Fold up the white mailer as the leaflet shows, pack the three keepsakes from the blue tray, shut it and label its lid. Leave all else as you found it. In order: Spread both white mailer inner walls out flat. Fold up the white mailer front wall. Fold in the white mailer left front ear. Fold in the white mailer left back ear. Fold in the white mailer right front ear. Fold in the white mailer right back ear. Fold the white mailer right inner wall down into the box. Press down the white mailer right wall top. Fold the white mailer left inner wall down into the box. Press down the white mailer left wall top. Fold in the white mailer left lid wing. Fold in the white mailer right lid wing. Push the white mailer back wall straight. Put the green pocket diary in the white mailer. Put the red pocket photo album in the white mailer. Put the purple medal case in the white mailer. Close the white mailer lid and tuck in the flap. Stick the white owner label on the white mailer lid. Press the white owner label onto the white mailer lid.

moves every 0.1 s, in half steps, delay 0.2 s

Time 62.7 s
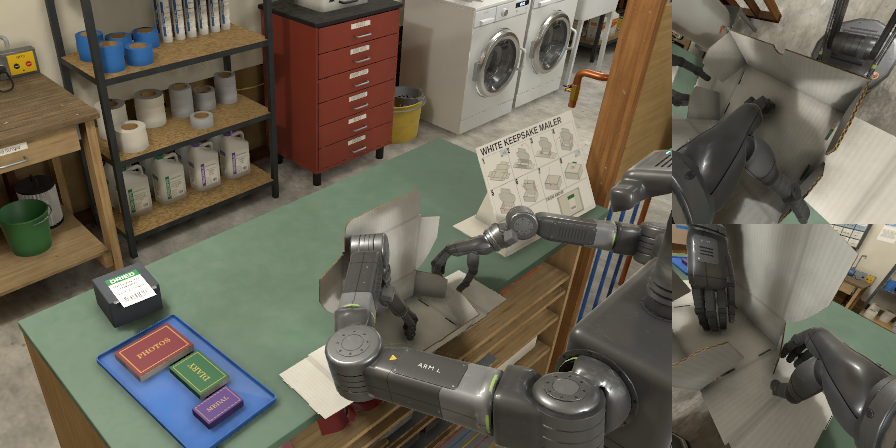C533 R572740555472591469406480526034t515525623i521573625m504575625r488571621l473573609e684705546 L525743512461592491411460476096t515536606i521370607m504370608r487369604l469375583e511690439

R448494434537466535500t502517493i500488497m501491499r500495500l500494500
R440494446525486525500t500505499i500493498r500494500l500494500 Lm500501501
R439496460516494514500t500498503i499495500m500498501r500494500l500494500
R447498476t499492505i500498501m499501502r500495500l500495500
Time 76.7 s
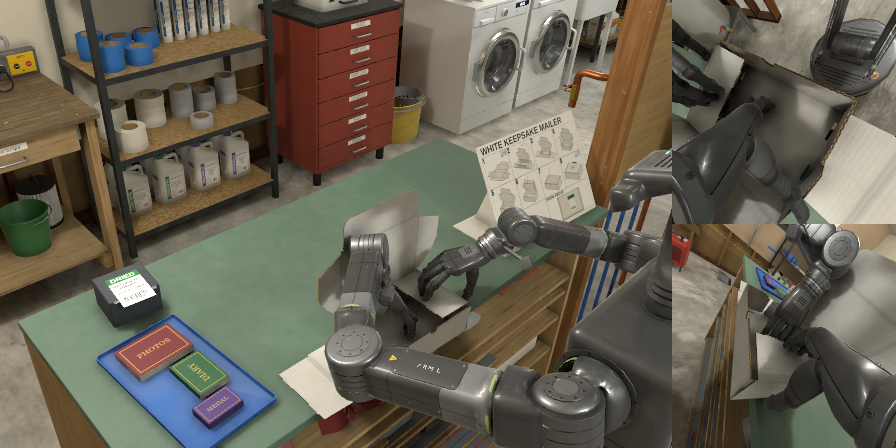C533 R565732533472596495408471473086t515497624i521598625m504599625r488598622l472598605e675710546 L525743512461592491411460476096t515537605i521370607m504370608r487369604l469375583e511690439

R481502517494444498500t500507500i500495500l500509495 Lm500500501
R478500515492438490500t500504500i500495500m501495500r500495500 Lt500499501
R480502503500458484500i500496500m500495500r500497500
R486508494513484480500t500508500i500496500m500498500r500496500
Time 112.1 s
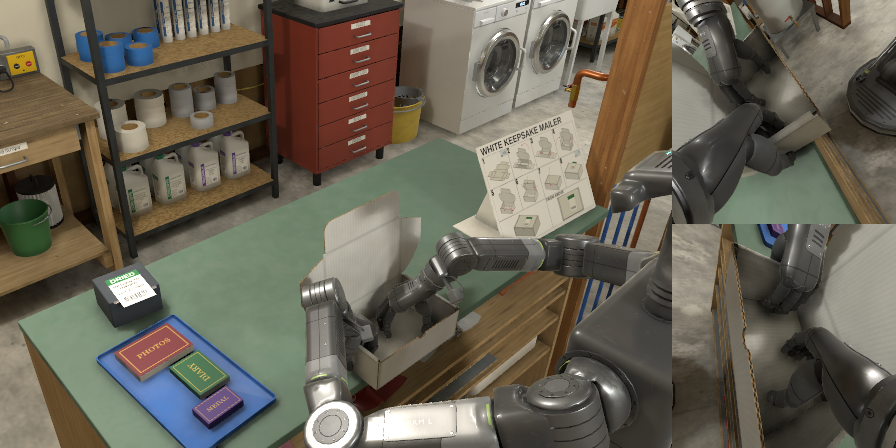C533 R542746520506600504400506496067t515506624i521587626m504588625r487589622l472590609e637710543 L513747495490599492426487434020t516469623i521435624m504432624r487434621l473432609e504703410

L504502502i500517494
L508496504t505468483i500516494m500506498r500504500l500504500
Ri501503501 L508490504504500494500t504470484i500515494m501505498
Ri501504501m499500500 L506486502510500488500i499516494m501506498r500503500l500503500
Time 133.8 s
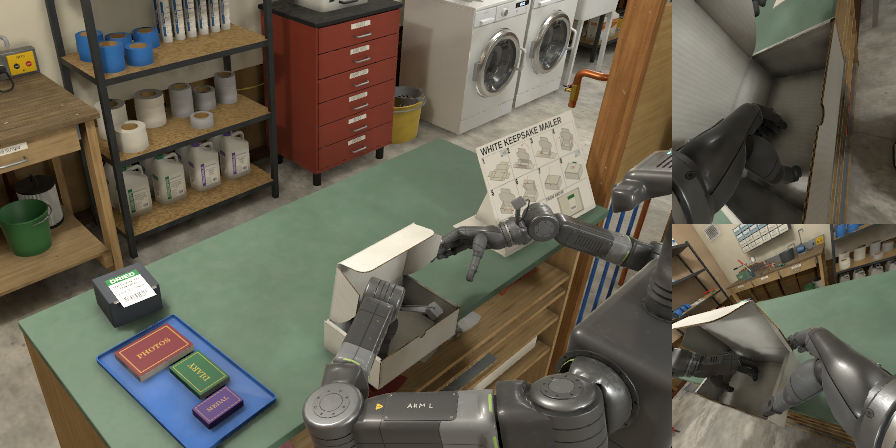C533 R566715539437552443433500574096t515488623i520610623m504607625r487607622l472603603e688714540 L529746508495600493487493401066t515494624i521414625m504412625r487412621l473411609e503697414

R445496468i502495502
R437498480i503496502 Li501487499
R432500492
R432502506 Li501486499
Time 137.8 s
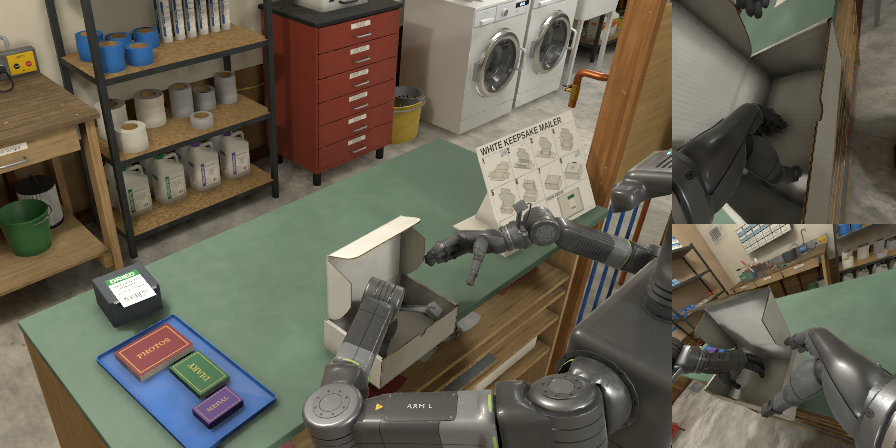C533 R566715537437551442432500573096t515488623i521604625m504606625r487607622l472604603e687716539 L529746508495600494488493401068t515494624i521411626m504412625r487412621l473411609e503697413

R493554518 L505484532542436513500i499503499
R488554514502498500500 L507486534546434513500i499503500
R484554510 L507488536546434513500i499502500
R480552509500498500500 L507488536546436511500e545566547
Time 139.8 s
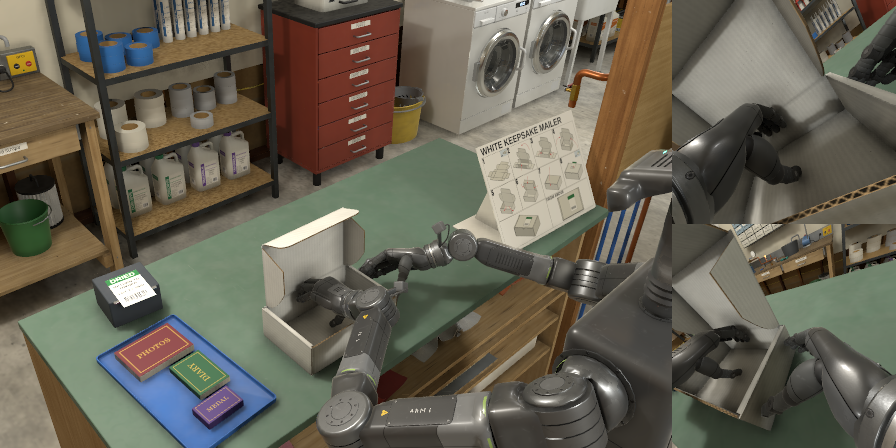C533 R527737550437552442432500573096t515488623i521604625m504606625r487607622l472604603e649724537 L495740532469589534559546434067t515494624i521411625m504412625r487412621l473411609e510709420

R627460538558450504500 L503402406480524485500e458422415
R627460528564444504500 L501424386480524485500e469428397
R623462520566440504500 L498456368482518487500e482446379
R622464518564442506500 L496478362484512490500e496458376
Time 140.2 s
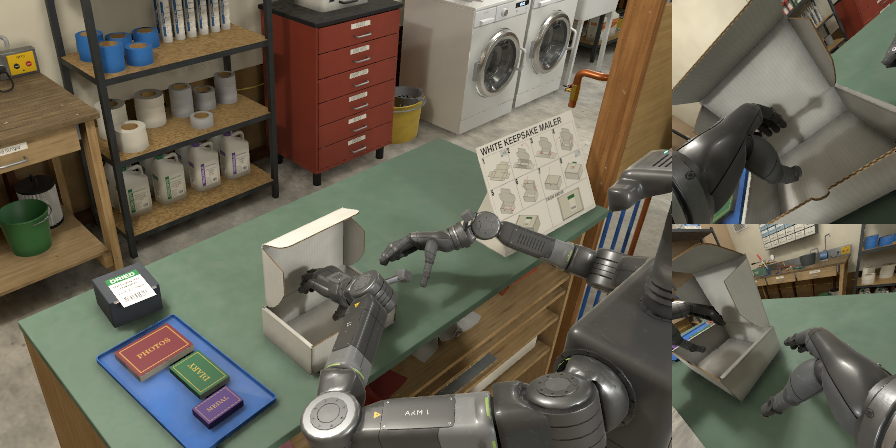C533 R546732558447564444420484558096t515488623i521604625m504606625r487607622l472604603e663719541 L498725519478593530553537424068t515494624i521411625m504412625r487412621l473411609e502697409

R624464518564440506500 L494492358484510490500e508464370
R620468517562444504500 L494494364484508492500e516460374
R602470515552452502500 L495494386486506492500
R572478510538466501500 L498496418490504494500
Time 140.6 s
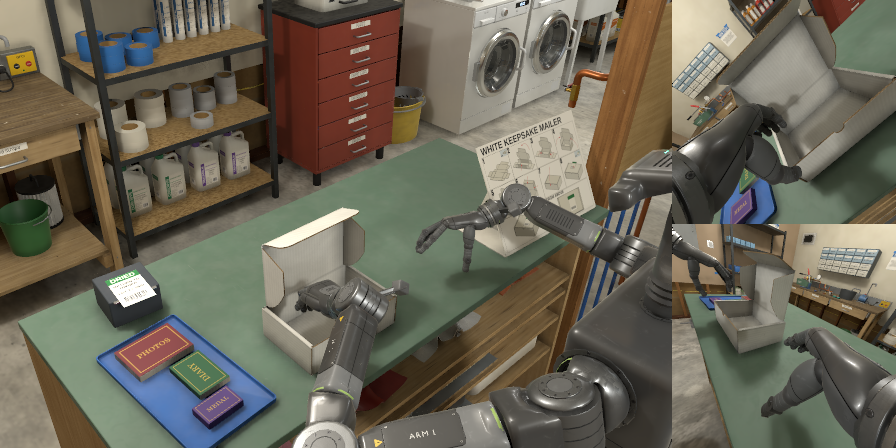C533 R570726563463584459407466513096t515488623i521604625m504606625r487607622l472604603e676713544 L497719494487597522547525416068t515494624i521411625m504412625r487412621l473411609e500688385

R540488505520480501500 L499498456494504496500
hold
hold
hold
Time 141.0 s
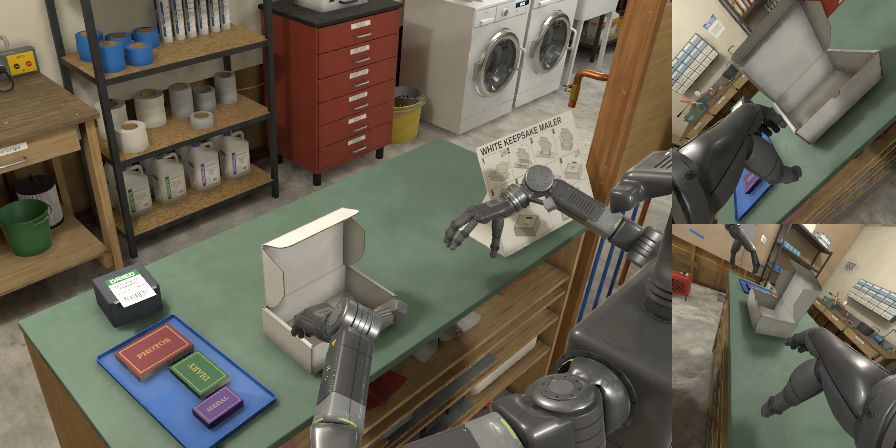C533 R586722566470592476408465481096t515488623i521604625m504606625r487607622l472604603e683708545 L497718477491598516545518413068t515494624i521411625m504412625r487412621l473411609e504683369

L500498498
hold
hold
R502496496
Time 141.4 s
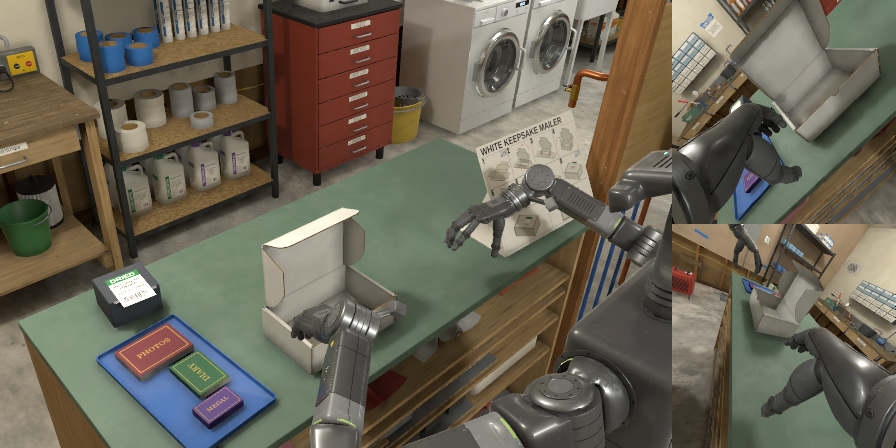C533 R586722566471593476408466480096t515488623i521604625m504606625r487607622l472604603e683708545 L496718477492598515545517412068t515494624i521411625m504412625r487412621l473411609e504683369

R504496496
hold
hold
hold
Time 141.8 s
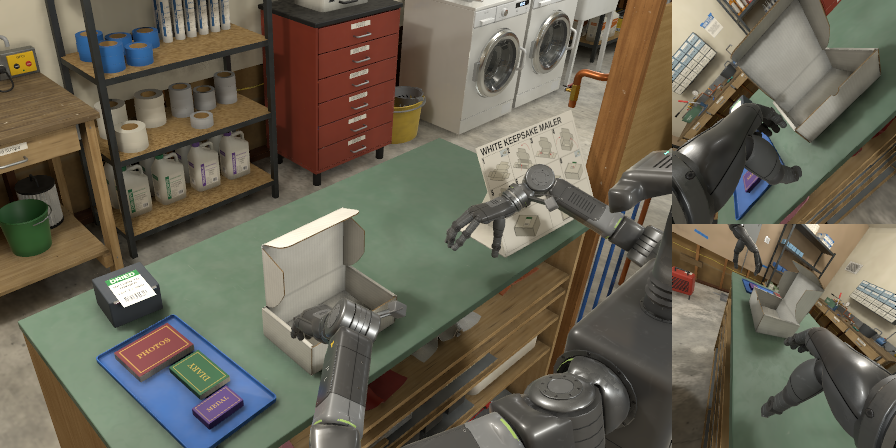C533 R586722565471593476408466480096t515488623i521604625m504606625r487607622l472604603e683708545 L496718476492598515545517412068t515494624i521411625m504412625r487412621l473411609e504683369

B501502500
B506510500
B514523499
B522536499
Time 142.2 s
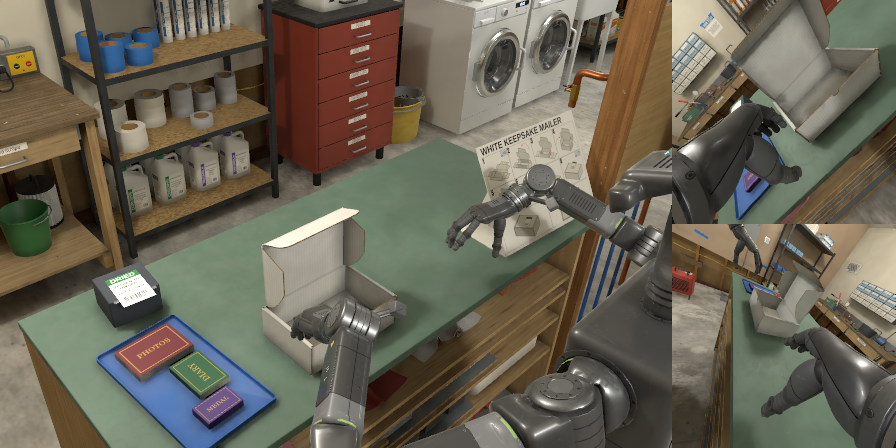C533 R586722565471593476408466480096t515488623i521604625m504606625r487607622l472604603e683708545 L496718476492598515545517412068t515494624i521411625m504412625r487412621l473411609e503683369

B528546499
B532552499
B532551499
B530548499
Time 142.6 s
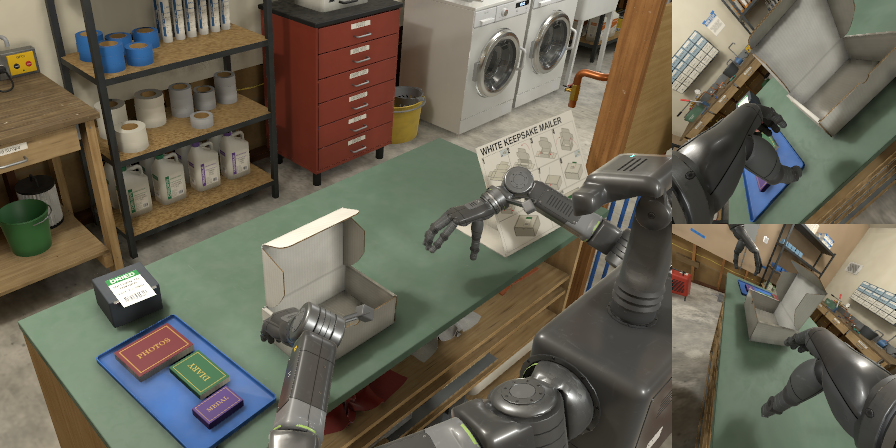C533 R569722561471593476408466480096t515488623i521604625m504606625r487607622l472604603e668708542 L479718473492598515545518412068t515494624i521411625m504412625r487412621l473411609e489683366

B525540499
B517528499
B509514500
hold
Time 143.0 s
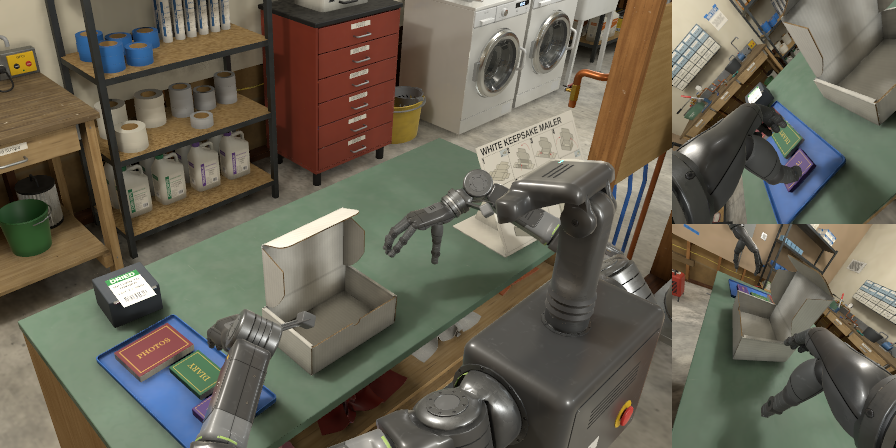C533 R548722558471593476408466480096t515488623i521604625m504606625r487607622l472604603e647708537 L458719470493599515545517412068t515494624i521411625m504412625r487412621l473411609e466683362

hold
hold
hold
hold
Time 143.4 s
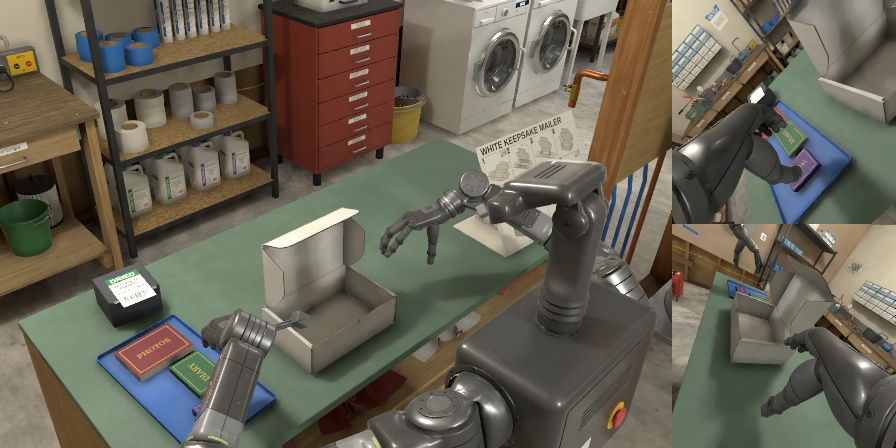C533 R546722558471593476408466480096t515488623i521604625m504606625r487607622l472604603e643708536 L456718469492598515544518412068t515494624i521411625m504412625r487412621l473411609e461683362

hold
hold
hold
L492502508498516504500
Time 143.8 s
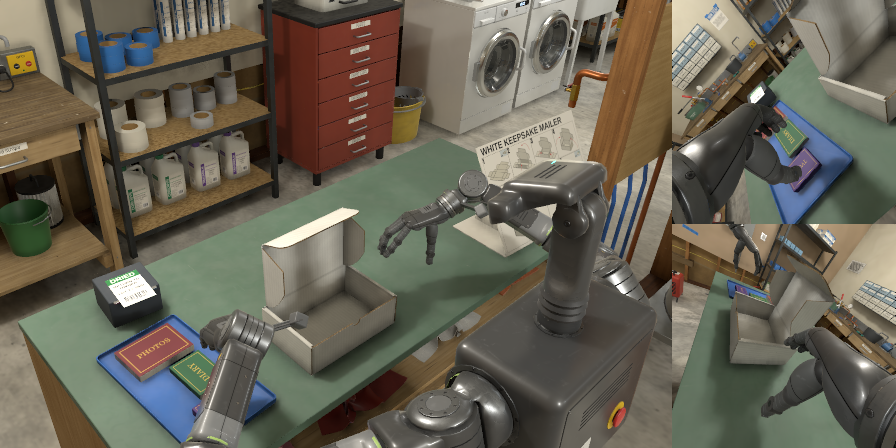C533 R545722558471593476408466480096t515488623i521604625m504606625r487607622l472604603e642708537 L455718469492598515544517412068t515494624i521411625m504412625r487412621l473411609e462683362

L479510517496536508500t500506500i500495500m500495500r500494500l500494498
L465520527494556512500t500512500i500489500m500489500r500489500l500492497
L457524533492568514500t500512500i500489500m500489500r500490500l500492497e489502534
L453524537492576516500r500493500l500493497e484504552
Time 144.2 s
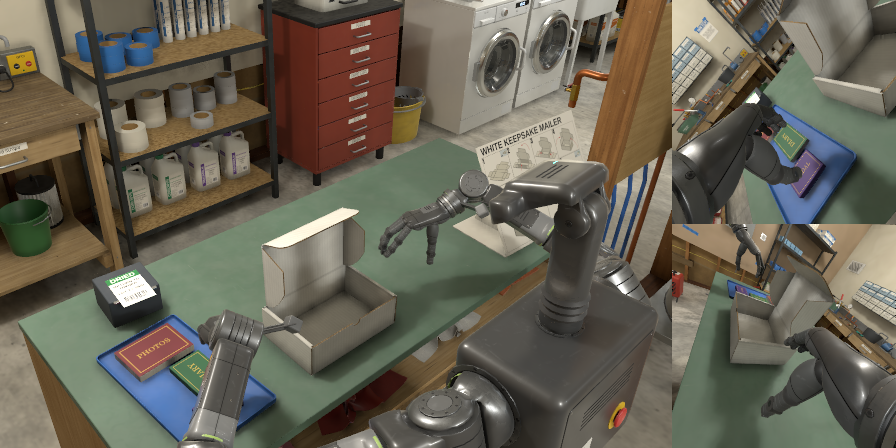C533 R545722558471593476408466480096t515488623i521604625m504606625r487607622l472604603e642708537 L452720471491599515530517406074t515497624i521408625m504409625r487408621l473408608e461683362

L451524541490580516500m500497500
L451526541489582518500
L447528542489586518500
L451526539491584518500
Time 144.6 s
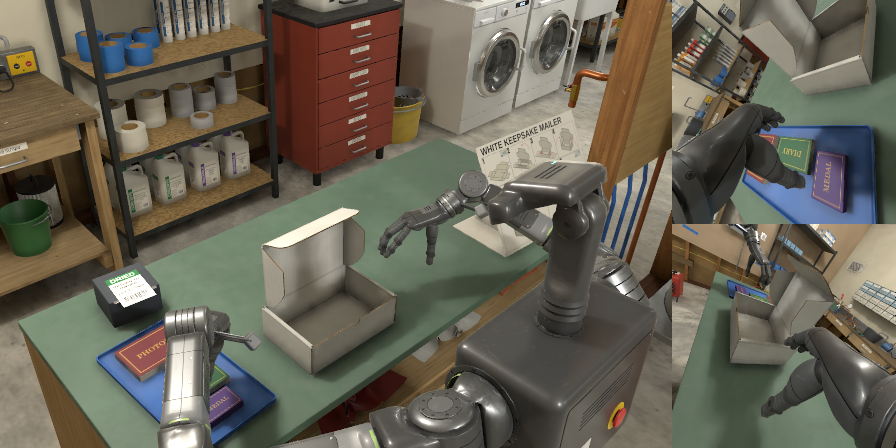C533 R545722557471593476408466480096t515488623i521604625m504606625r487607622l472604603e642708537 L444724477489599513488512401093t515507624i521399625m504400625r487399621l472400605e459684372

L461520533494570514500
L473512519496546512500
L486506508498524508500
hold
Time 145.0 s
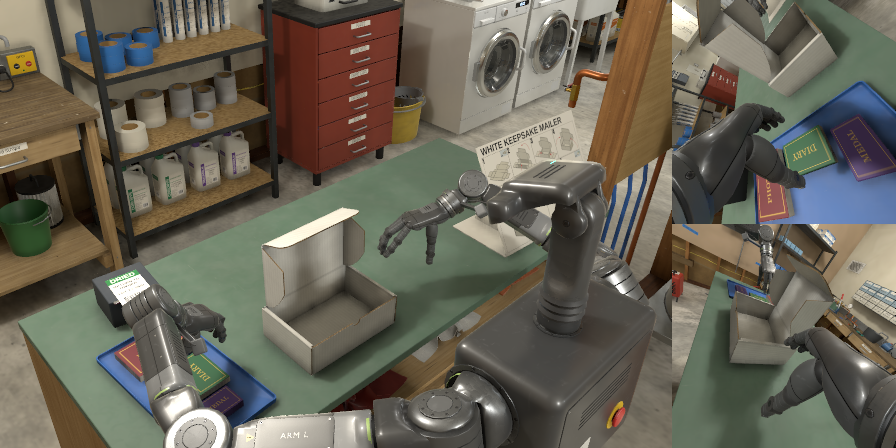C533 R545722558471593476408466480096t515488623i521604625m504606625r487607622l472604603e642708537 L434730486486598514436502423093t515507624i521399625m504399625r487399621l472399604e457688392

hold
hold
hold
hold
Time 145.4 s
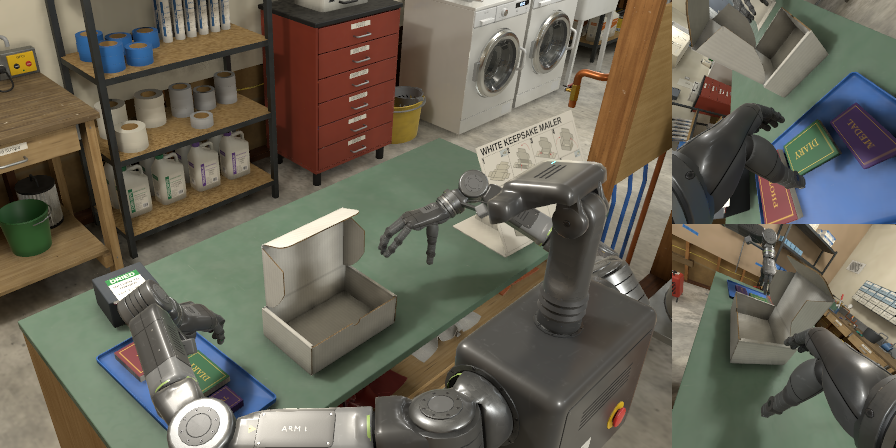C533 R545722558471593476408466480096t515488623i521604625m504606625r487607622l472604603e643708537 L433731487485598514431500428093t515507624i521399625m504399625r487399621l472399604e458688397

hold
L500498496
hold
L500498496
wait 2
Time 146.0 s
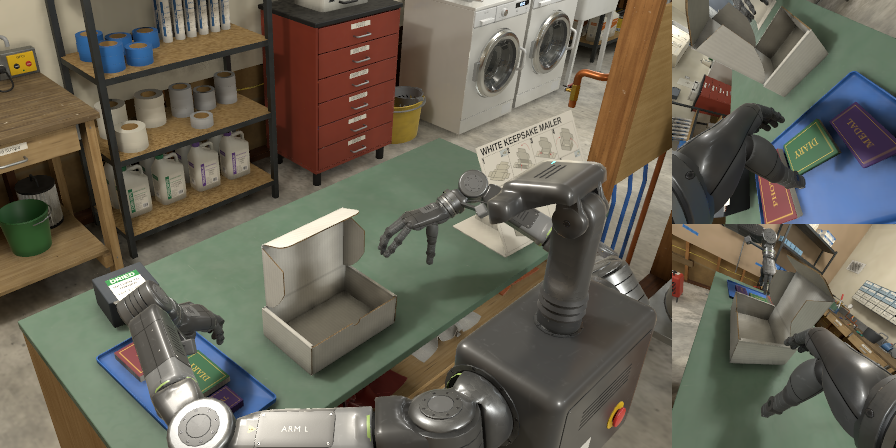C533 R545722558471593476408466480096t515488623i521604625m504606625r487607622l472604603e643708537 L433731486485598514431500428093t515507624i521399625m504399625r487399621l472399604e458688397

L502512498
L502530498
L502554498500502500500
L502566498500504500500e506522506
L502562498
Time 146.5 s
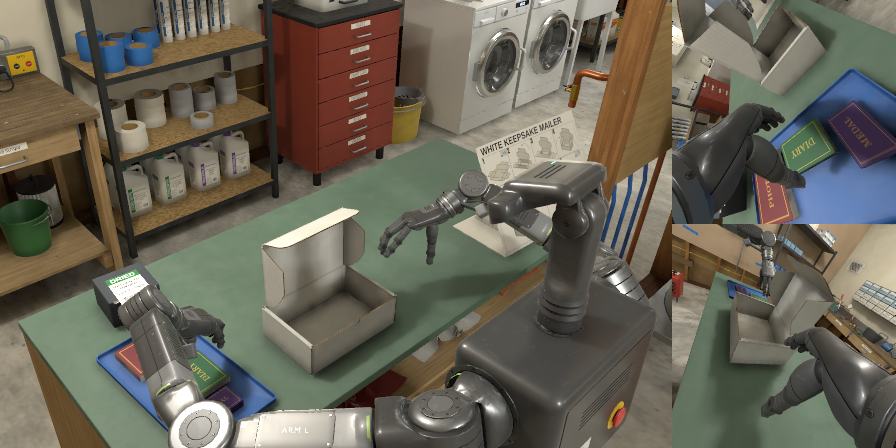C533 R545722558471593476408466480096t515488623i521604625m504606625r487607622l472604603e643708537 L433733486485598514431500428093t515507624i521399625m504399625r487399621l472399604e458689397

L500544498t500496500i500504500m500503500r500503500l500501501
L502524498t500490500i500509500m500509500r500509500l500506503
L502510498t500487500i500512500m500512500r500512500l500510504
Lt500489500i500511500m500512500r500512500l500511504
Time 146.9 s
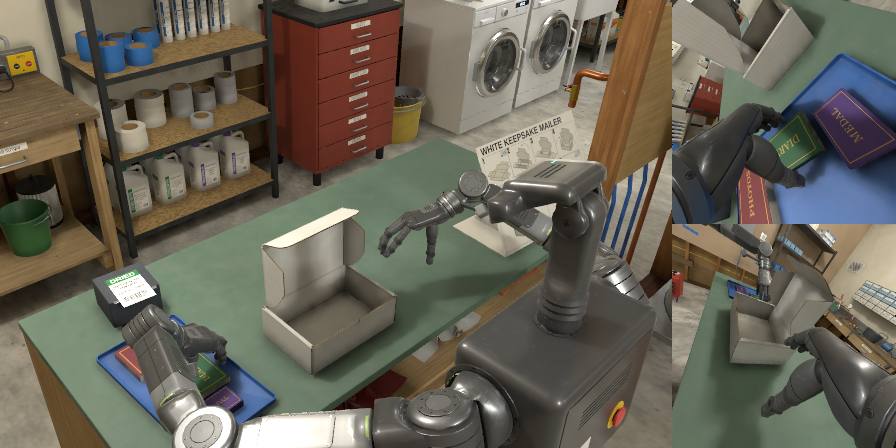C533 R545722558471593476408466480096t515488623i521604625m504606625r487607622l472604603e643708536 L433745486485598514429500429088t515505624i521402625m504401625r487401621l472400605e459693398

L500498498t500492500i500505500m500502500r500505500l500505502
Lt500482500i499508501m500502500r500503500l500503501
Lt501470498i499513501m500505500r500503500l500501500
Lt501469497i499515500m500507499r500504500
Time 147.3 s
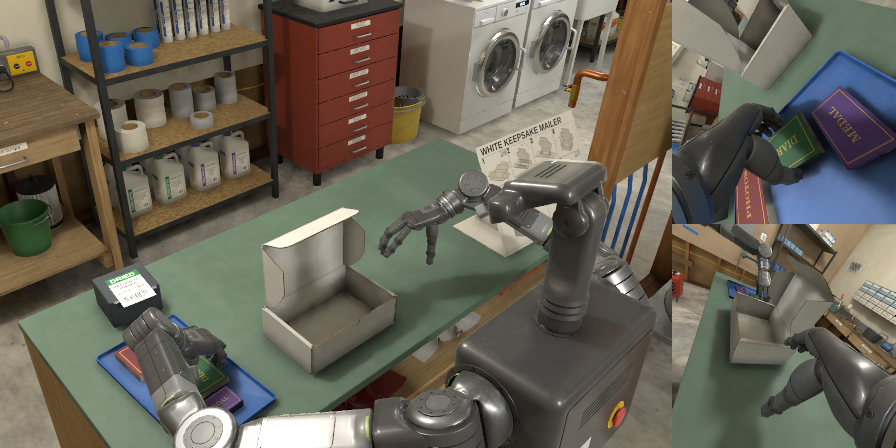C533 R545722558471593476408466480096t515488623i521604625m504606625r487607622l472604603e643708536 L433746486485598514430500429072t516497624i521410625m504410625r487412621l472411609e459694398

L502484498i500518499m500510499l500501500
L502458500i500519499
L506422498500492498500r501504500
L518390497500480496500t501470496
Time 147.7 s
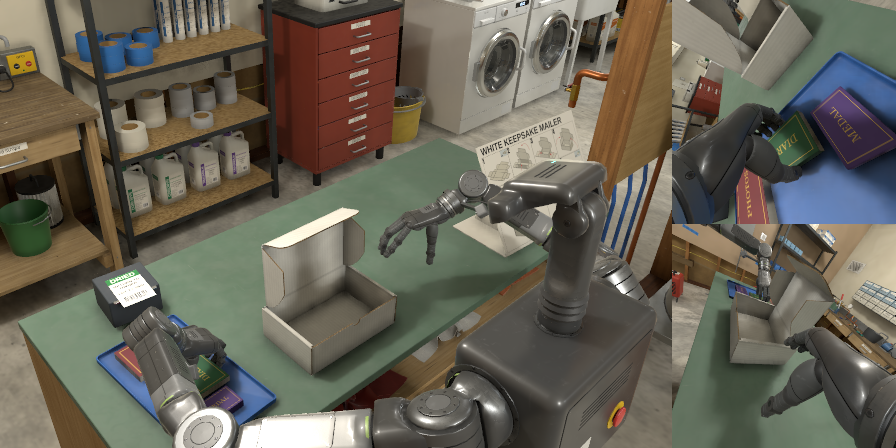C533 R545722558471593476408466480096t515488623i521604625m504606625r487607622l472604603e643708537 L433745486485598514430500429069t516494625i521410625m504409625r487414621l472413609e459694398

L534396491500460494500
L552428490500440492500e494466432
L564466488500426488500e498474428
L568480488500422488500
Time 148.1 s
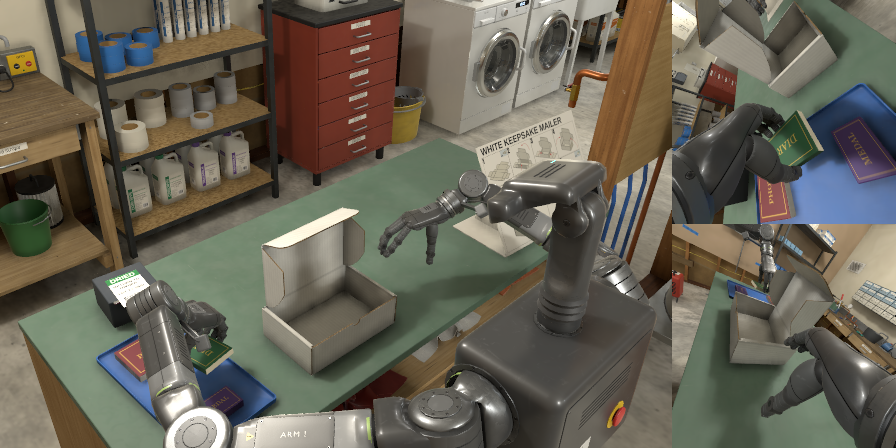C533 R545722558471593476408466480096t515488623i521604625m504606625r487607622l472604603e643708536 L437727485485598512443501418069t516494625i521410625m504410625r488415621l472413609e457688393

L568482488500422486500
L568482488500420486500
L570480488500418486500
L570482488500418488500
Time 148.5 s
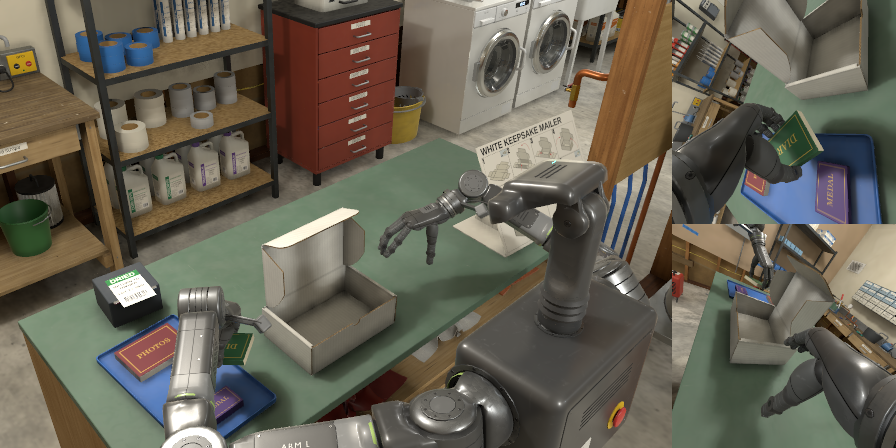C533 R545722558471593476408466480096t515488623i521604625m504606625r487607622l472604603e642708537 L450723483488599505490503401069t516494625i521410625m504409625r488415621l472413609e457683381

L568480490500420488500
L570482492500420488500
L582484514500430488500e494494578
L599492547500450492500e499496618
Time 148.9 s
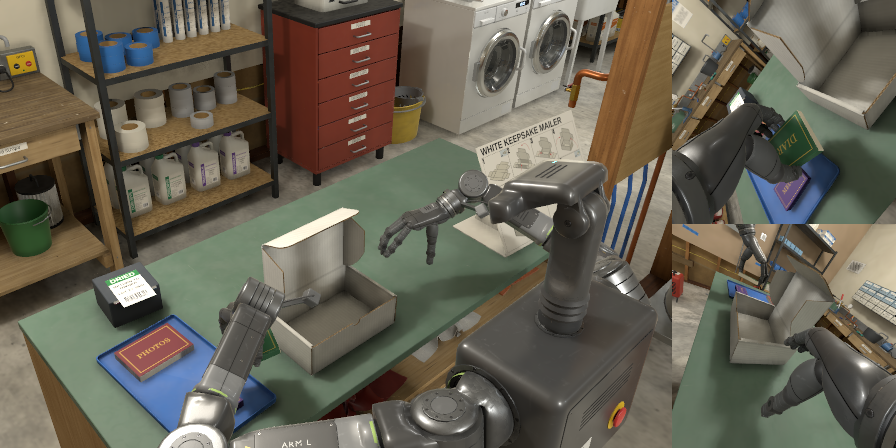C533 R545722558471593476408466480096t515488623i521604625m504606625r487607622l472604603e642708537 L463720481495600500541502409069t516494625i521410625m504409625r488415621l472413609e457682380

L614496579500474496500t500470496r500503500e510500648
L617502595500490498500e523506657
L613502599e538504651
L613504597e550502646
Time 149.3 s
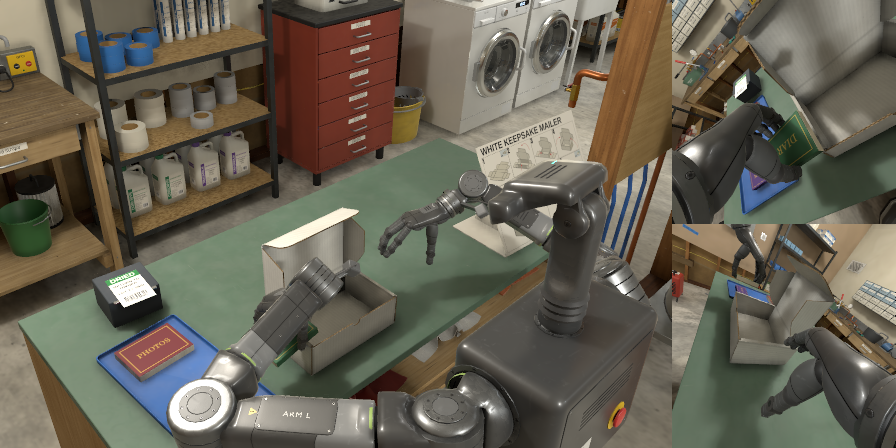C533 R545722558471593476408466480096t515488623i521604625m504606625r487607622l472604603e642708537 L482719490499600500566500425069t516494625i521410625m504409625r488415621l472413609e457681400

L593504603500500500500e558500632
L561506614e563500616
L521506609e554502586
L489504590e536498553
